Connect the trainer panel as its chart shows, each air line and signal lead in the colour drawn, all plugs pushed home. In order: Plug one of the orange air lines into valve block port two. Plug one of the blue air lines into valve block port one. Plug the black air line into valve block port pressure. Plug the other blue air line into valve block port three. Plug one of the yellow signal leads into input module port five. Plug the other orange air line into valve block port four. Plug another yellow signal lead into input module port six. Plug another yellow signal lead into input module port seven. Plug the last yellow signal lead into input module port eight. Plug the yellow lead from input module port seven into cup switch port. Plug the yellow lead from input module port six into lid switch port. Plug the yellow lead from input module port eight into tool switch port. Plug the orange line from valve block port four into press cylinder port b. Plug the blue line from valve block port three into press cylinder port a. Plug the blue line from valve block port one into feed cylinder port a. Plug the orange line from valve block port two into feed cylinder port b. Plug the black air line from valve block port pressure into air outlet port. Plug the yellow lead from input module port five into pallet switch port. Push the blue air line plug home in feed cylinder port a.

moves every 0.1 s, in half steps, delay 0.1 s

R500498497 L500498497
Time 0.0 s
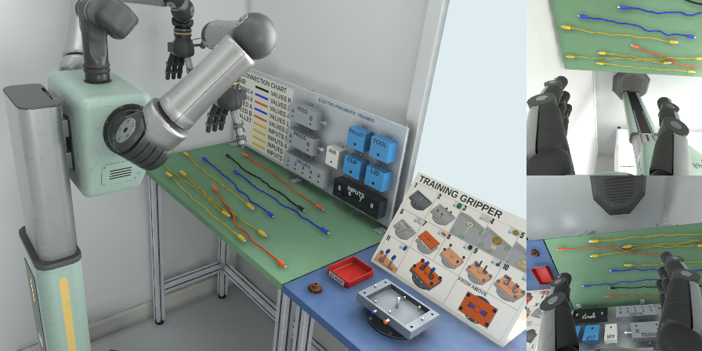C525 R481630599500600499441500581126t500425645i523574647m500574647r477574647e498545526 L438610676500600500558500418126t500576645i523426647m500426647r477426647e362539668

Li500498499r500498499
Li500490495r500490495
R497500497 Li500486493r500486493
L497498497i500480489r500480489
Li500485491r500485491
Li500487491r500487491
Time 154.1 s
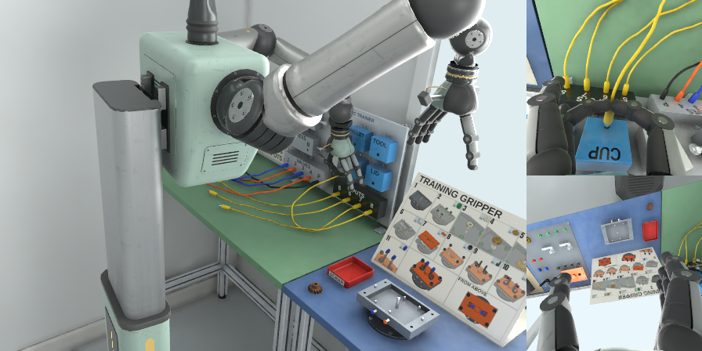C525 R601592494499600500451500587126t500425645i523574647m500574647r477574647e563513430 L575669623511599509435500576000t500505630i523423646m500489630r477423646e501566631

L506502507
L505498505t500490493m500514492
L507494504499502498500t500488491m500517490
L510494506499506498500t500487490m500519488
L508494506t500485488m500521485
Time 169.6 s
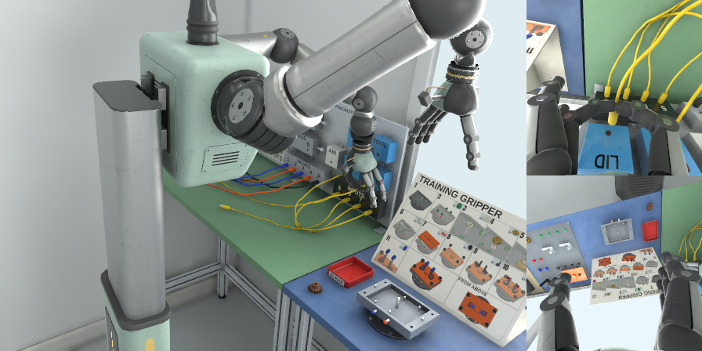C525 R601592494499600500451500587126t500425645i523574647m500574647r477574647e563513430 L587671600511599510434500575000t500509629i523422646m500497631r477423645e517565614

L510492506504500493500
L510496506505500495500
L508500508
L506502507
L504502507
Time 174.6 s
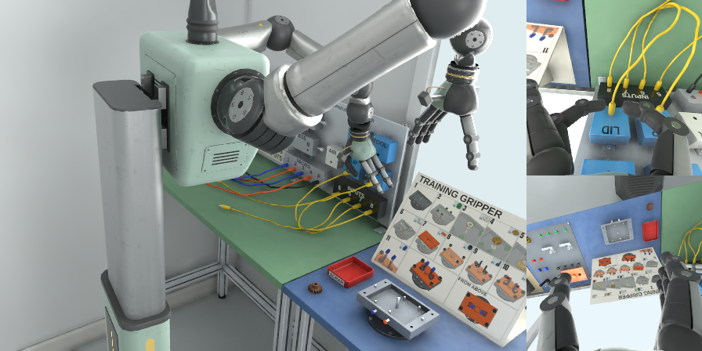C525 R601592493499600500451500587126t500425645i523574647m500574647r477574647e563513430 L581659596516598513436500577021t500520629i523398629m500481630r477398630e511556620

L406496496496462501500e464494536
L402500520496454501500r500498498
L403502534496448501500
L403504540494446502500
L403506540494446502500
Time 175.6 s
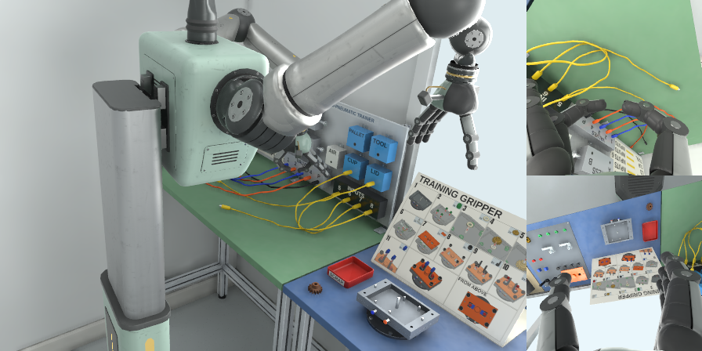C525 R601592494499600500451500587126t500425645i523574647m500574647r477574647e563513430 L531664610503599514400504495020t500520629i523397629m500482630r477399631e479558643

L414550535497446497500
L414554535497448497500
L414552533497448497500
L414550533499448496500
L416552533499446496500e404544513
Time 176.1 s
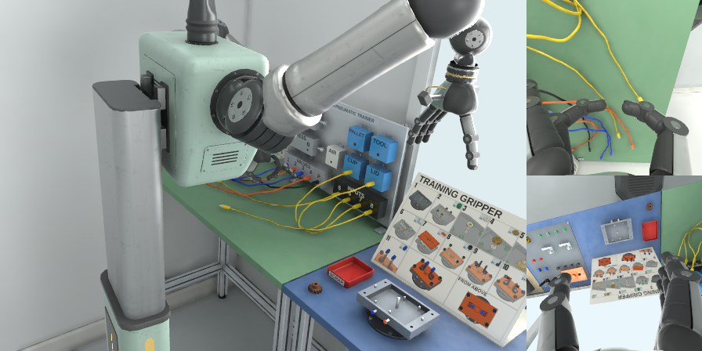C525 R601592494499600500451500587126t500425645i523574647m500574647r477574647e563513430 L505680621499599512419506442020t500520629i523397629m500482630r477399631e457569650

L419552532497448497500e402548503
L421552531499450496500e414536496
L438556525499458496500e438528494
L460558515499468498500e465532495
L479548508499480498500
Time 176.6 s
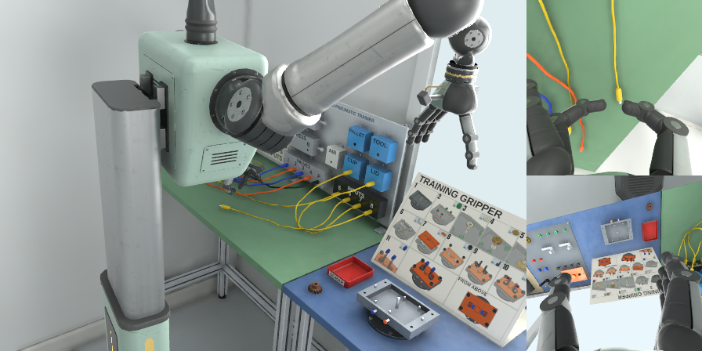C525 R600591494499600500451500587126t500425645i523574647m500574647r477574647e563513430 L488694628497600509448506415020t500520629i523397629m500482630r477399631e437580650

L494532502499490498500
L501514498
L499504496
hold
hold
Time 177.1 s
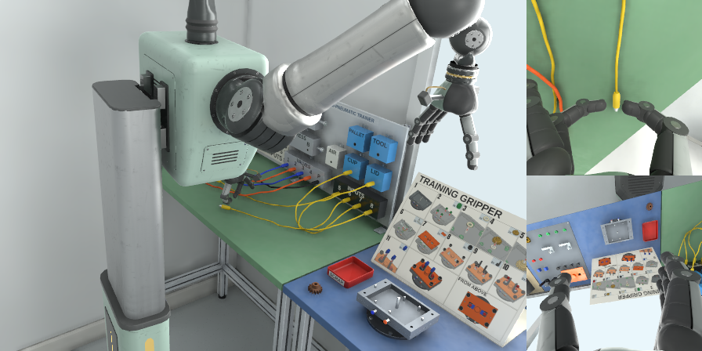C525 R601592494499600500451500587126t500425645i523574647m500574647r477574647e563513430 L486701629497600509455506411020t500520629i523397629m500482630r477399631e437582649

hold
hold
L501498498
L503498495
hold
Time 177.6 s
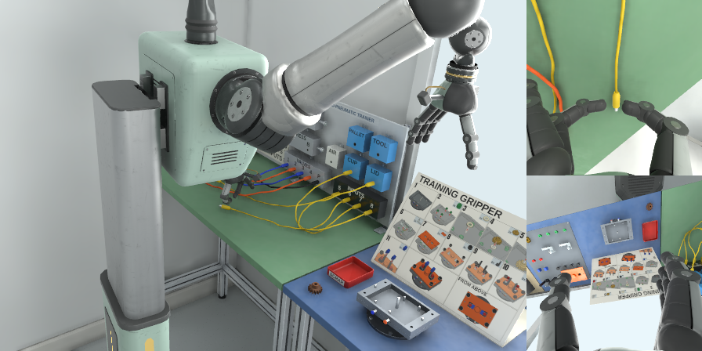C525 R601592494499600500451500587126t500425645i523574647m500574647r477574647e563513430 L487701628497600509455506411020t500520629i523397629m500482630r477399631e437582649

hold
hold
L494512502500494500500
L493526504500490500500
L491534505500490500500
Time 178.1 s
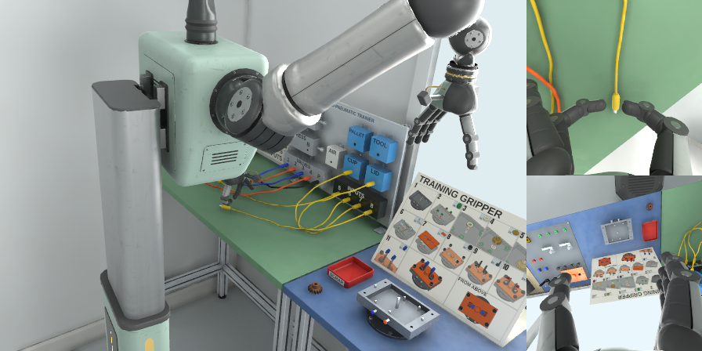C525 R601592494499600500451500587126t500425645i523574647m500574647r477574647e563513430 L486704629497600509458506409020t500520629i523397629m500482630r477399631e438583649

L492534502502492499500
L494528500
L498520499500498500500
L499516498
L499512498
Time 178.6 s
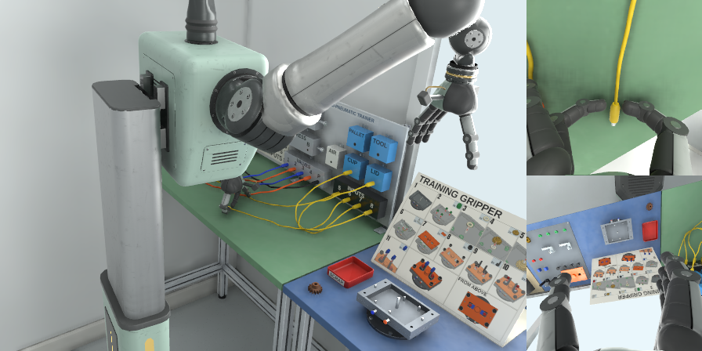C525 R601592494499600500451500587126t500425645i523574647m500574647r477574647e563513430 L485711629496600509462506408019t500519628i523397629m500482630r477399631e440587649

hold
L500506500t500501502
hold
Lt500502503
Lt500501503m500501501r500498498
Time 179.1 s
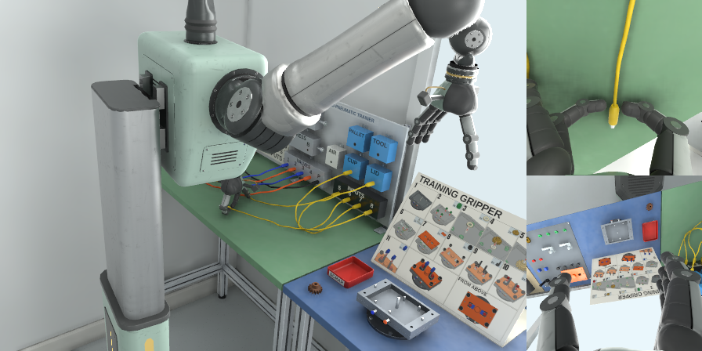C525 R601592494499600500451500587126t500425645i523574647m500574647r477574647e563513430 L485711629496600508462506408019t500519627i523397629m500482630r477399631e440587649

Lt500497502m500504500
hold
Lm500505500
Lt500498502m500504501
Lt500498502m500504501r500498498
Lm500504501
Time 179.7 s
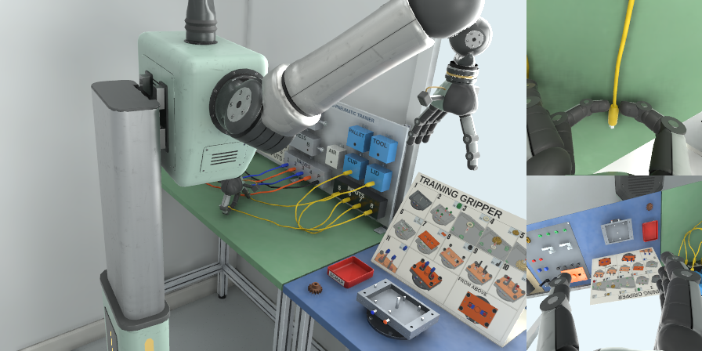C525 R601592494499600500451500587126t500425645i523574647m500574647r477574647e563513430 L485711629496600508462506408009t500515627i523397629m500488630r477400631e440587649

Lt500498501m500505500
Lt500497501m500505500
Lt500499500m500504498
Lt500494497i500505504m500512492r500501500
Lt500488493i500506505m500520485r500503503
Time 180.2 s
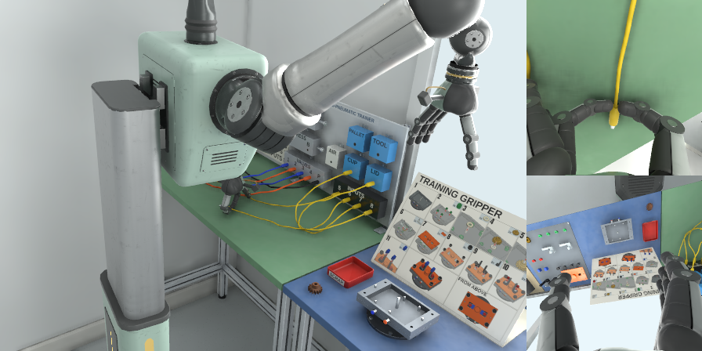C525 R601592494499600500451500587126t500425645i523574647m500574647r477574647e563513430 L485711629496600508462506408005t500514627i523398629m500491630r477400632e440587649

Lt500487493i500506505m500522484r500506504
Lt500486493i500506505m500522484r500505504
Li500506505r500506504
Li500506505r500507504
L498500501t500486493i500506505m500522484r500506504
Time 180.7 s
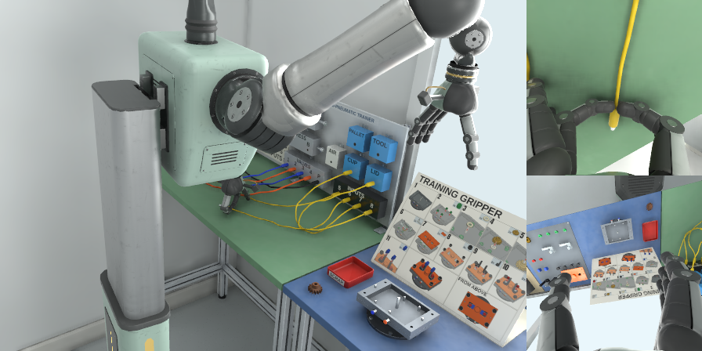C525 R601592494499600500451500587126t500425645i523574647m500574647r477574647e563513430 L485711629496600509462507408001t500512626i523403634m500493629r477407637e440587649

L496486499i500506505r500507504
L495468497
L498460499t500487493i500505503m500522485r500507504
L499460498t500490495i500503502m500517489r500507504
L499474498t500494497m500512493r500507504
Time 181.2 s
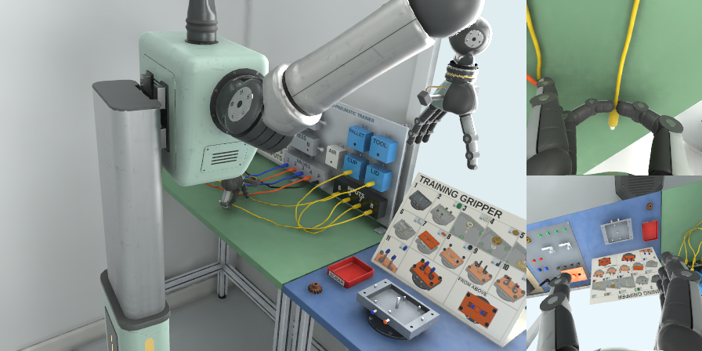C525 R601592494499600500451500587126t500425645i523574647m500574647r477574647e563513430 L485705629496600509462507408001t500512627i523413641m500493630r477416642e437584649

Lt500494497m500512493
Lr500502501
Li500498498
hold
hold
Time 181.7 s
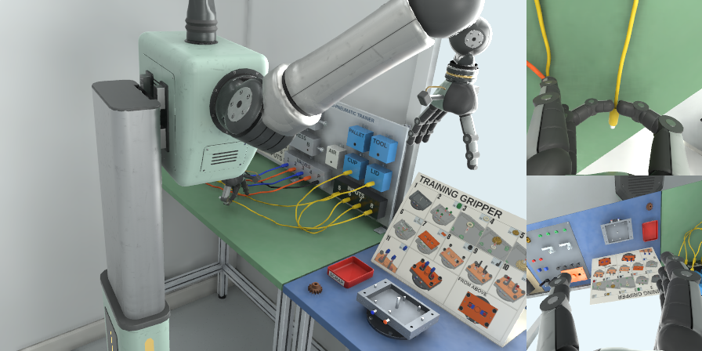C525 R601592494499600500451500587126t500425645i523574647m500574647r477574647e563513430 L485703629496600509462507408002t500512628i523415643m500492630r477421645e436583649

hold
L497500497
hold
hold
hold
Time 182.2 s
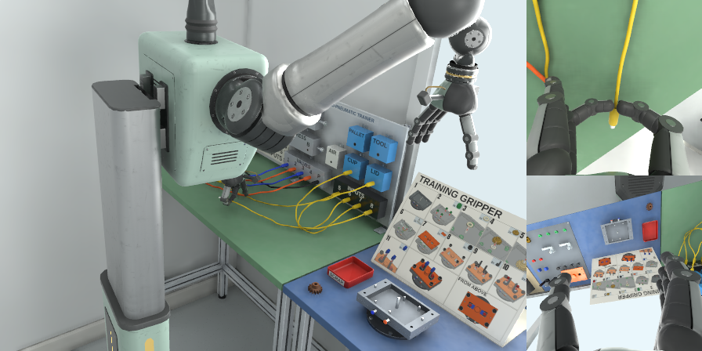C525 R601592494499600500451500587126t500425645i523574647m500574647r477574647e563513430 L485703629496600509462507408002t500512628i523417644m500492630r477421645e436583649

L503484497500506500500
L510466491500516500500
L523442484500528500500
L530420482501536502500
L536408478501542502500t500492496i500494496m500514491
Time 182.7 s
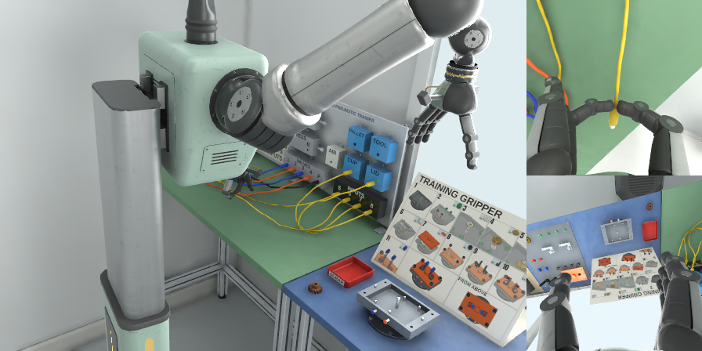C525 R601592494499600500451500587126t500425645i523574647m500574647r477574647e563513430 L490691626498600509445506417002t500512628i523417644m500492630r477421645e436580650

L539406477499546502500t500491495m500516490r500499499
L543408474499546502500t500489494m500518488e538468504
L550414470501544502500t500488493i500495497m500521486r500500499e559456505
L561426465501544502500t500486491m500523483r500501500e585446500
L572438460501542504500t500485490m500525481e602432496
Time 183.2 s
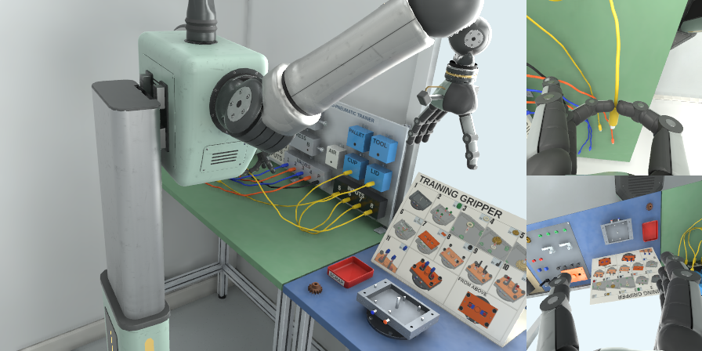C525 R601592494499600500451500587126t500425645i523574647m500574647r477574647e563513430 L503668619501600509415506448001t500512628i523414642m500493630r477422645e448569651

L576444457501540504500t500486491m500523483r500501501e604436487
L579446454501540502500t500489494i500501500m500518488r500503501e598444478
L578448452501542502500t500493497m500513493r500504502e594440471
L579448454501540502500r500502501e588442464
L579446456499540502500i500497498m500513492r500499500e578440459
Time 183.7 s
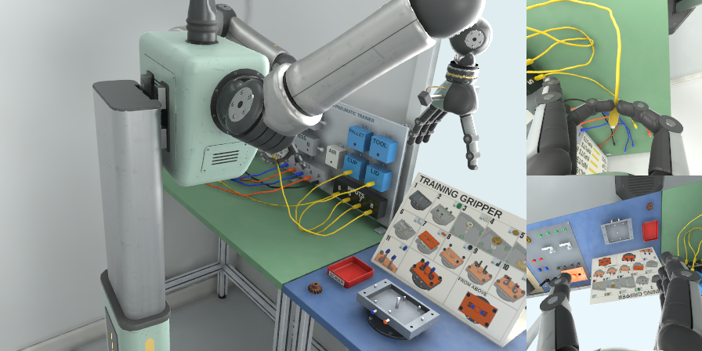C525 R601592494499600500451500587126t500425645i523574647m500574647r477574647e563513430 L528651605502599510401503489002t500512629i523418644m500493631r477425646e475552644

L579446456498540501500t500492496e572436450
L579448456500540500500t500491495i500494496m500515490
L580450458500542500500t500492496m500513492
L584458467500544500500
L589470478500544500500t500491495m500515490r500499499
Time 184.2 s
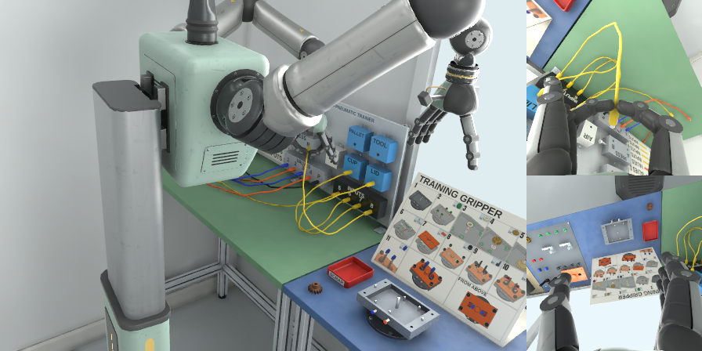C525 R601592494499600500451500587126t500425645i523574647m500574647r477574647e563513430 L549639595504600509403502525002t500512629i523416643m500493631r477423646e492539631

L595484491502546499500t500489494m500517488e559488449
L602492502502548499500t500488493m500519486
L600498509502548499500t500486491m500521484
L591504509502546499500t500485490m500524482
L578512512502538499500t500484489m500525479
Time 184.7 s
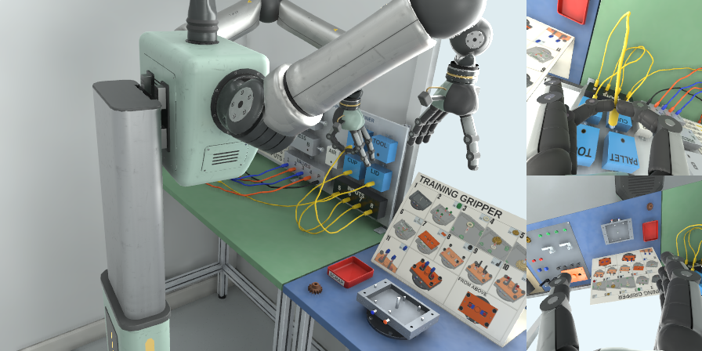C525 R601592494499600500451500587126t500425645i523574647m500574647r477574647e563513430 L576638595507599508424500565001t500512628i523416643m500493631r477422645e507539618

L556522516502530499500
L538530519499522498500m500525480
L524532519499514498500t500485490m500524482r500501501
L512526515501510498500t500487492m500522484
L506516509t500490494i500497498m500517489r500503501
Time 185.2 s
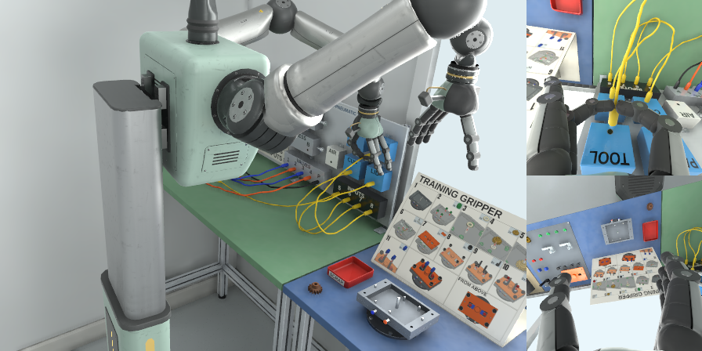C525 R601592494499600500451500587126t500425645i523574647m500574647r477574647e563513430 L588646599508599507438500578001t500511628i523416643m500493631r477423645e514545612

L503506503500502500500t500493496i500496498m500513492r500502501
hold
Li500495497m500514491r500499500
hold
hold
